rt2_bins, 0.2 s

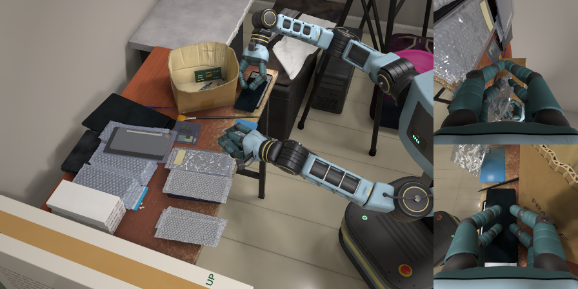R 463 -476 40, 54 55 -64, 71 -71 0, 12, tips 18 -14 131, 19 14 131, -19 14 131, -19 -14 131. L 646 -248 102, 45 -85 -28, 3 -29 96, 0, tips 19 4 132, 19 -7 133, -19 -8 134, -19 9 132. Camera 990 575 1127, -23 -61 -76, -91 41 -5

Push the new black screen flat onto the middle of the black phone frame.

0 124 125 128 128 128 128 229 128 128 128 128 128 128 128 128 128 128 128 128 128 128 128 128 128 128 255 128 128 128 128 128 128 128 128 128 128 128 128
